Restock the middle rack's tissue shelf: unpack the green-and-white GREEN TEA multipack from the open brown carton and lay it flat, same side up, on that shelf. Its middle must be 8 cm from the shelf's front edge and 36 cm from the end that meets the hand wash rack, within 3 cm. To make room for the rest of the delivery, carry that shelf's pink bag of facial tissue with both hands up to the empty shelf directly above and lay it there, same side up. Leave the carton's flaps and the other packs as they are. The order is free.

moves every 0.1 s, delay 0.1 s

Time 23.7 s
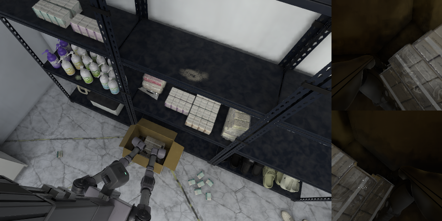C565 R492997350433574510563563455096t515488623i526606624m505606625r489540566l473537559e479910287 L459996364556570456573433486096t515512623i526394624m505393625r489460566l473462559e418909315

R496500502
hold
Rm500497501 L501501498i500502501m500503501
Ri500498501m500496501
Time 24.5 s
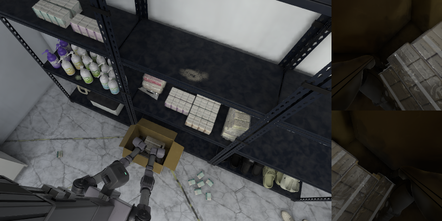C565 R491996351434574510563563455096t515488623i526606624m505608625r489540566l473537559e478909288 L460996364556571456573433486096t515512623i526394624m505392625r489460566l473462559e418908316

R499490501501501503500m500495501 L500490500499499497500
R498485502501501503500m500495501 L500485501498499496500
R498482502502501503500 L498482502498499496500m500504500
R498479502502501504500m500495501 L498478503498499496500
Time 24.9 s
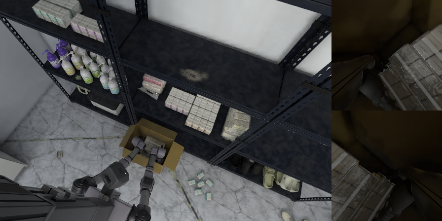C565 R491992351432572511561565455096t515488623i526605625m505607625r489540566l473537559e478911286 L460992365558568456571431487096t515512623i526395625m505393625r489460566l473462559e417911313

R498477502502501504500m500495501 L498477502498500496500
R499476503502500504500 L499476503498500496500i500501500
R499477505501500504500m500495501 L500477504498499497500
R500480507501500503500i500501500 L501480506498499497500m500503501
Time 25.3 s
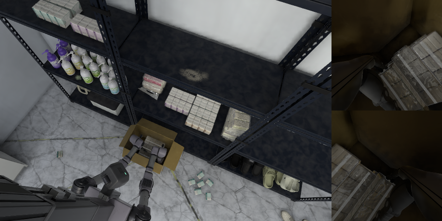C565 R491983351429569514558568456096t515488623i526604625m505607625r489540566l473537559e476914283 L459983366562565456568428489096t515512623i526395625m505394625r489460566l473462559e415914310

R501483508 L503483507i500499500
R501488507501500502500 L503488506
R501493506 L504493504
R500497504m500494501 Lm500503501
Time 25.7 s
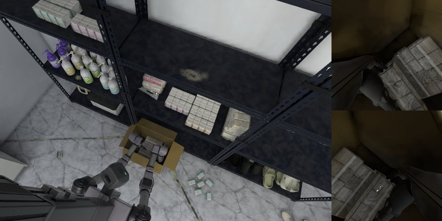C565 R491976354428567514557570456096t515488623i526607624m505607625r489540566l473537559e477913284 L459976369563563455567426490096t515512623i526394624m505394625r489460566l473462559e414913312

hold
L501500499i500501500
R498500500
Ri500498501
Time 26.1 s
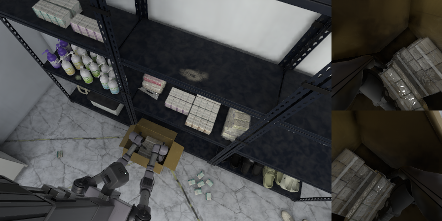C565 R492975355427567514556570457096t515488623i526606624m505607625r489540566l473537559e477912285 L459975369563563455567426490096t515512623i526394624m505393625r489460566l473462559e415912313

R499499501 L502499500
R499497501 L502496499
R499492501e500492500 L502492499e500493500
R498488500m500494501e500486500 L502487499i500498499e500486500
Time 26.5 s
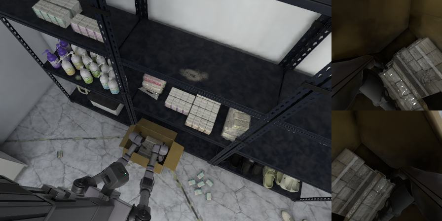C565 R492975355427567514556570457096t515488623i526605625m505607625r489540566l473537559e477912285 L459974369563563455567426490096t515512623i526396625m505394626r489460566l473462559e415913313

R498483501e500481500 L502483500e500481501
R499480501e500480500 L502480499e500480500
R499475501e500478500 L502476499e500479499
R498472501e499479500 L502472499e500479499
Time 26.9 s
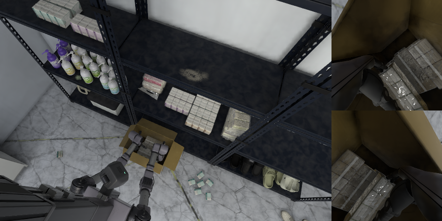C565 R492968355427567514556570457096t515488623i526605625m505606625r489540566l473537559e477905285 L459967369563563455567426490096t515512623i526396625m505394626r489460566l473462559e415905313

R498475501e499479500 L502474499i500497498m500504500e500479499
R498479500e500479500 L502478499i500496498e500479500
R498480500i500501500e500479500 L502479499e500479500
R499479500e500479500 L502478499i500496498e500479500
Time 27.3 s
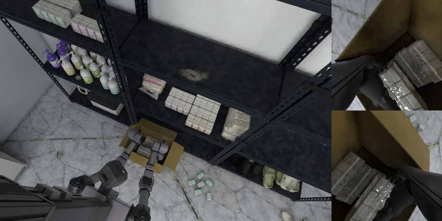C565 R492957355427567514556570457096t515488623i526605625m505606625r489540566l473537559e477896285 L459957369563563455567426490096t515512623i526395624m505394625r489460566l473462559e415896312

R499478501e500478500 L502477499e500479500
R499480501i500499500e500479500 L502480499i500496498e500480500
R498480501e500479500 L502480499e500480500
R498479500e500479500 L502479499i500496498m500504501e500479500
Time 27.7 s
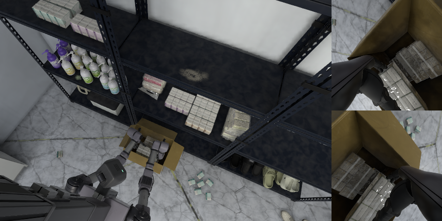C565 R492948355427567514556570457096t515488623i526606624m505606625r489540566l473537559e477887285 L459948369563563455567426490096t515512623i526394624m505393625r489460566l473462559e415888312

R498479500i500499501e500478500 L502479499e500479500
R499479501e500479500 L502478499i500496498e500479500
R499479501e500479500 L502478499e500479500
R499478501m500495501e500479500 L502478499e500479500
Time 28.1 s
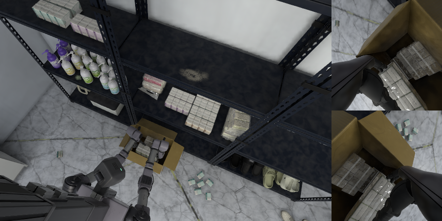C565 R491939355427567514556570457096t515488623i526606624m505606625r489540566l473537559e477878285 L459939369563563455567426490096t515512623i526393624m505393625r489460566l473462559e415878312

R499480500e500479500 L501479499m500505501e500479500
R498479500e500478500 L501479499e500479500
R498479500e500478500 L501479500m500506501e500478500
R499478501i500498500e500478500 L502478500e500478500
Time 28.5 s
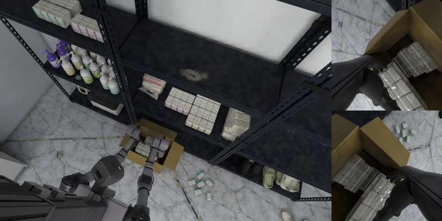C565 R492930355427567514556570457096t515488623i526606624m505606625r489540566l473537559e477869285 L459930369563563455567426490096t515512623i526392623m505393625r489460566l473462559e415870312

R499480501e500479500 L502478500e500479500
R499479500e500480500 L502479499m500506502e500480500
R499479500e500479500 L502478499e500479500
R498479500e500479500 L502478499e500479500
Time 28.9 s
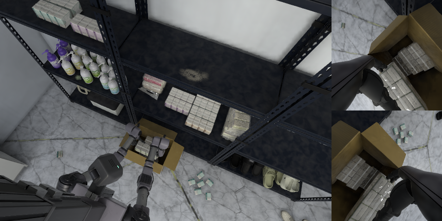C565 R492921355427567514556570457096t515488623i526605624m505606625r489540566l473537559e477860285 L459921369563563455567426490096t515512623i526392623m505393625r489460566l473462559e415860312

R499479501i500497501e500479500 L502479499e500479500
R499479501i500496501e500479500 L502479499e500480500
R499480501i499494502e500479500 L502480499e500479500
R498485500i499493502e501479500 L502484500m500507501e499479501
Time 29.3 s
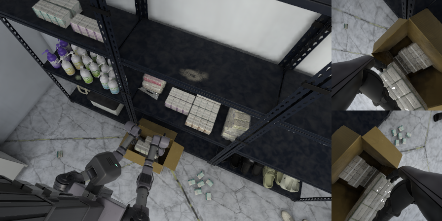C565 R492912355427567514556570457096t515488623i526604624m505606625r489540566l473537559e477851285 L459912369563563455567426490096t515512623i526392623m505393626r489460566l473462559e415851312

R498489500i499493502e501483500 L501489500m500507500e499483501
R498493500i499492502m500496501e501490500 L501493499e500490500
Ri499492502
Ri499492502
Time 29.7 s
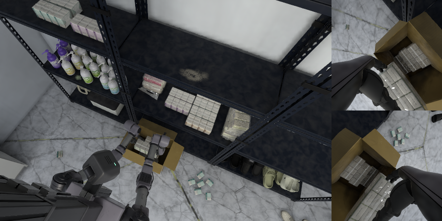C565 R492907355427567514556570457096t515488623i525601625m505605626r489540566l473537559e477844285 L459907370563563455567426490096t515512623i526392623m505394625r489460566l473462559e415844313

Rm500498501
Rm500499500
Ri499493501
Rm500500499
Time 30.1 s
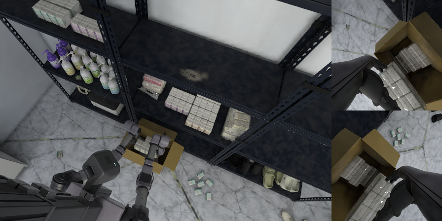C565 R492907355427567514556570456096t515488623i525598626m505604626r489540566l473537559e477844285 L459907369563563455567426490096t515512623i526392623m505394625r489460566l473462559e415844313

R498498501m500501500 L502497499
R498495501e500495500 L503494499i500496498e500495500
R498490501m500501500e500489500 L503489499m500506502e500489500
R499485501e500484500 L502485499e500484500
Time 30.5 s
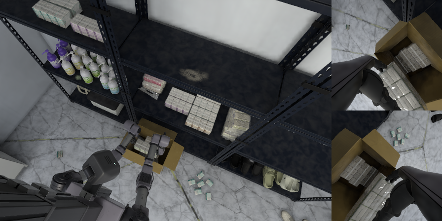C565 R492906355427567514556570456096t515488623i525598626m505605626r489540566l473537559e477843285 L459906369563563455567426490096t515512623i526392623m505394625r489460566l473462559e415844313

R499481501m500501500e500481500 L502481499e500481500
R498478500e500479500 L502477499m500508501e500479500
R498474500e499478500 L502473499e500478499
R498472501e499478500 L502472499i500497498e500478499
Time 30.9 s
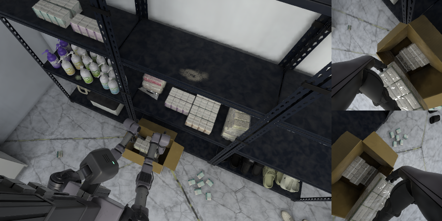C565 R492898355427567514556570456096t515488623i525598626m505606625r489540566l473537559e477836285 L459898369563563455567426490096t515512623i526392623m505393626r489460566l473462559e415836313

R498475501e499478500 L502475499e500479499
R498478500500500501500e500479500 L502478499e500479500
R498479500e500478500 L502478499e500478500
R498478500e500478500 L502478499e500478500
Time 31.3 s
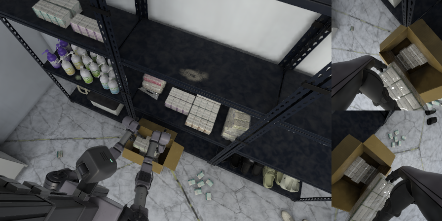C565 R492888355427567514556570456096t515488623i525598626m505607625r489540566l473537559e477826285 L459888369563563455567426490096t515512623i526392623m505393625r489460566l473462559e415827312

R498478501e500479500 L502477500e500478500
R498479501e500479500 L502478500e500479500
R498481501e500480500 L502480499e500479500
R498479500e500479500 L502479499e500479500
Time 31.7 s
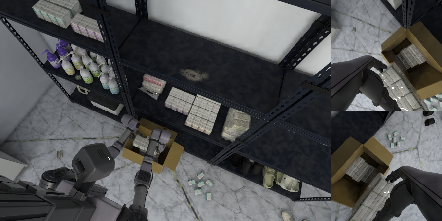C565 R492878355427567514556570456096t515488623i525598626m505607625r489540566l473537559e477817285 L459878369563563455567426490096t515512623i526392623m505393625r489460566l473462559e415818312

R499479500m500499500e500479500 L502479499e500479500
R499478501e500479500 L503477499e500478500
R498480501e500479500 L502479499e500479500
R498478500e499478500 L502477499e500478500
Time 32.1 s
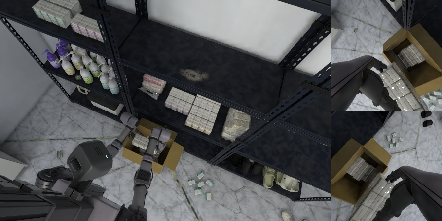C565 R492868355427567514556570456096t515488623i525598626m505606625r489540566l473537559e477806285 L459868369563563455567426490096t515512623i526392623m505394625r489460566l473462559e415807312

R498478500e499479500 L502478500i500497498e500478500
R498480501e500479500 L502479500e500479500
R498480501e500479500 L502479499e500479500
R498478500m500500499e500479500 L502478499e500479500
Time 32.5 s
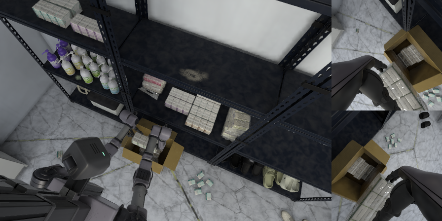C565 R492859355427567514556570456096t515488623i525598626m505606625r489540566l473537559e477797285 L459859369563563455567426490096t515512623i526392623m505394625r489460566l473462559e415797312

R498479500e500479500 L502478499e500479500
R498479501e500479500 L503478499e500479500
R498480501e500479500 L502479499e500479500
R498480500m500500501e500479500 L502479499m500507500e500479500
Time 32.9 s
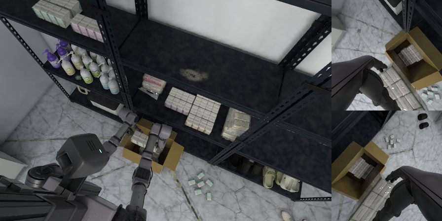C565 R492851355427567514556570456096t515488623i525598626m505606624r489540566l473537559e477790285 L459851369563563455567426490096t515512623i526392623m505394625r489460566l473462559e415791312

R498479500e500478500 L502478499e500478500
R498479500e500478500 L502479500e500478501
R499482501e501478500 L502482500e500478501
R499488501e501482500 L502487499e500482501
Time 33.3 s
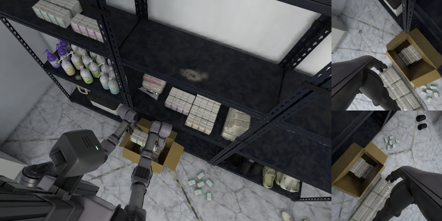C565 R492842355427567514556570456096t515488623i525598626m505607625r489540566l473537559e477781285 L459842369563563455567426490096t515512623i526392623m505394625r489460566l473462559e415782312

R498492500e500489500 L502492499m500506501e500489500
Lm500506502
L502498499
hold
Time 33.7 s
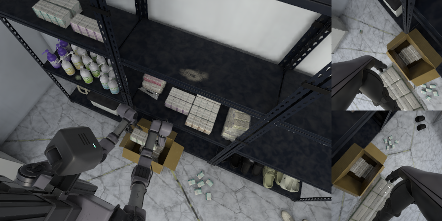C565 R492839355427567514556570456096t515488623i525598626m505607625r489540566l473537559e477776285 L459839369563563455567426490096t515512623i526392623m505394625r489460566l473462559e415776313

hold
hold
Rm500499500 B500501499
B500501496
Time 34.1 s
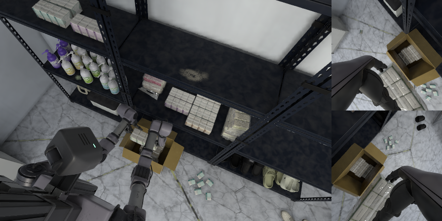C565 R492839355427567514556570456096t515488623i525598626m505607625r489540566l473537559e477776285 L459839369563563455567426490096t515512623i526392623m505393625r489460566l473462559e415776313

R498500501 B500500493
B500500489
B500500486
B500500484
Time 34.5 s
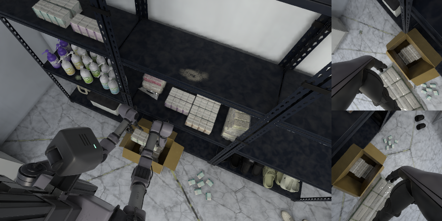C565 R494839354428567516555570455096t515488623i525598626m505606625r489540566l473537559e478776284 L461839369562563454567426489096t515512623i526392623m505393625r489460566l473462559e416776313

B500500484
B500500485
B500500487
Lm500508501 B500500490
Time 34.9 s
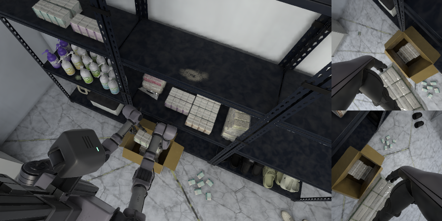C565 R499839350428567519553570452096t515488623i525598626m505606625r489540566l473537559e480776281 L468839366560563451566426486096t515512623i526392623m505393625r489460566l473462559e420776313

B500500494
B501500497
Lm500507501 B507500499
B518500500
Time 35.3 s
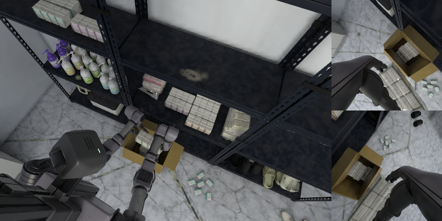C565 R501839348429567521552570452096t515488623i525598626m505606625r489540566l473537559e481776280 L470839366559563450566426485096t515512623i526392623m505394625r489460566l473462559e421776313

B532500501
B544500500
B553500500
Rm500499501 B560500500
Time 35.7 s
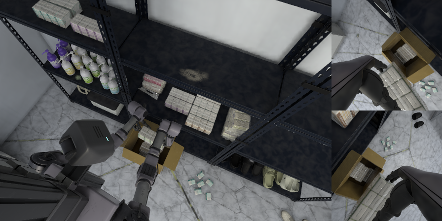C565 R506839359429567521552570452096t515488623i525598626m505606625r489540566l473537559e486776291 L475839376559563450566426485096t515512623i526392623m505394625r489460566l473462559e426777323

B564500500
B567500500
B565500500
Rm500499500 B562500500
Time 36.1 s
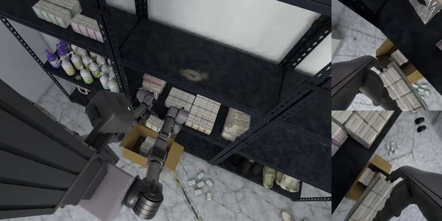C565 R521839385429567521552570452096t515488623i525598626m505607626r489540566l473537559e502776320 L490838403559563450566426485096t515512623i526392623m505394625r489460566l473462559e442776353

B558500500
Lm500506501 B548500500
B539500500
B528500500
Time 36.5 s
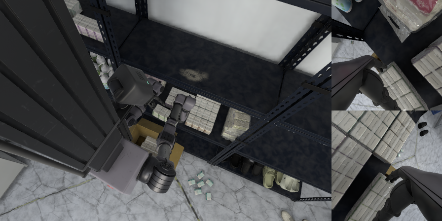C565 R532839404429567521552570452096t515488623i525598626m505606626r489540566l473537559e511776335 L500838421559563450566426484096t515512623i526392623m505394625r489460566l473462559e451776368

B515500500
hold
hold
Rm500499500
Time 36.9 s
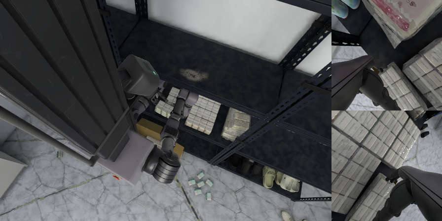C565 R535839411429567521552570452096t515488623i525598626m505606626r489540566l473537559e515776342 L504838428559563450566426485096t515512623i526392623m505394625r489460566l473462559e455776375

hold
hold
Li500496498
hold
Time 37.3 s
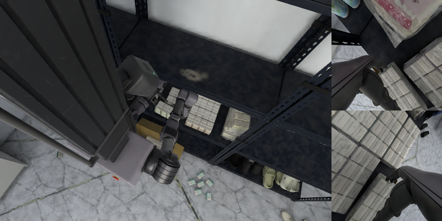C565 R535839410429567521552570452096t515488623i525598626m505606625r489540566l473537559e515776342 L504839427559563450566426485096t515512623i526392623m505394625r489460566l473462559e455776375

hold
R499501502500499499500 L503501499499499499500
R500503504499497497500 L504502499499498499500
R500505507498494493500 L506504500499497500500
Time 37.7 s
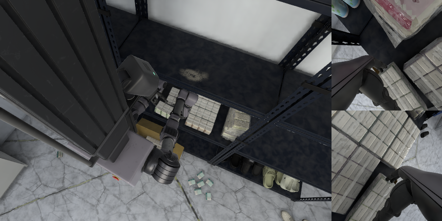C565 R535839410429568520553570452096t515488623i525598626m505606625r489540566l473537559e515776342 L504839427559563450566426485096t515512623i526392623m505394625r489460566l473462559e455776375

R501507509497493491500 L508505501498495500500
R502510509497493491500m500500499 L508507501498495500500
R502511508498494492500 L507508501499496499500
R500512506499496495500 L506510500500497499500i500497498
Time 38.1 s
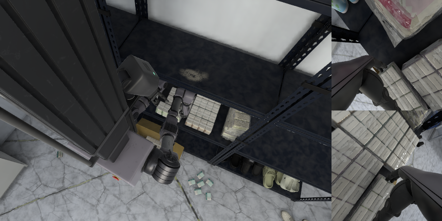C565 R537842413436576511565561454096t515488623i525598626m505606625r489540566l473537559e515771347 L506841428561563452567427490096t515512623i526392623m505394625r489460566l473462559e456775377

R499512504 L504510500501498499500
R500510502m500500501 L502509501
R501507501500500500500 L502507501501500498500
R502504500 L500504502
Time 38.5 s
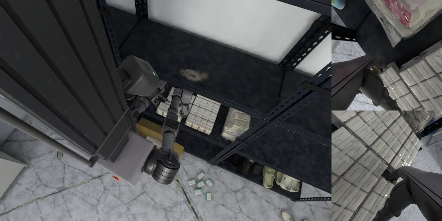C565 R538847414440579508569557456096t515488623i525598626m505607625r489540566l473537559e516766351 L507845429563563454568427491096t515512623i526392623m505394625r489460566l473462559e456774378

R505501499 L498502501
R506495498 L497500502i500497498
R505490497501500501500 L497500502i500501500
R503483498501500502500 L498500501m500503501
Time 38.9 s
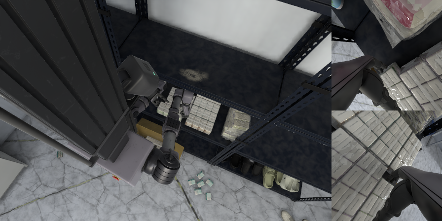C565 R540847414440579508569557456096t515488623i525595627m505606625r489540566l473537559e517767350 L506846429563563455567426491096t515512623i526393624m505396626r489460566l473462559e455774378

R502479499501501503500
R503478500501501503500 L503499499500500500500i500498499m500500501
R503481499501501503500i500498501 L506500498501500501500m500499500
R503484499502500504500 L509500496501500502500
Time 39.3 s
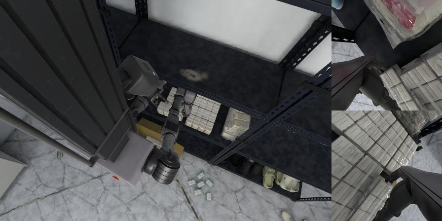C565 R541839413437577510567560456096t515488623i525593627m505606625r489540566l473537559e516770348 L506846429564563455566426491096t515512623i526398625m505397626r489460566l473462559e455774378

R503488499502500504500i500499500 L510500495501501502500
R503492499501501503500i500499500 L509500496i500496498m500500499
R502495499501501503500i500500499 L506500497500500501500i500495498m500500499
hold
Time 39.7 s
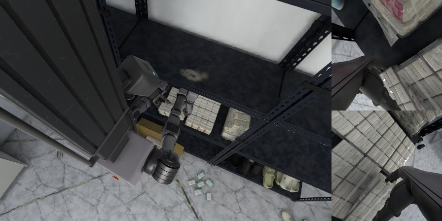C565 R542833413434574513563564457096t515488623i525595627m505606625r489540566l473537559e518771346 L510847428561565455568428489096t515512623i526397625m505395626r489460566l473462559e458772378

Ri500499500 L501500499500500500500i501495498
Ri500498501 Lm500501500
Ri500497501 L500500500m500501500
Ri500497501 Li500496498m500500501
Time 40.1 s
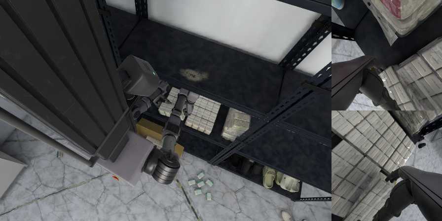C565 R542833413433573513562565457096t515488623i525597626m505606625r489540566l473537559e518771346 L510847427561565455569428489096t515512623i526395625m505394625r489460566l473462559e458772378

hold
R499500500
Ri500498500 L500500499
R499501500 Lm500502500
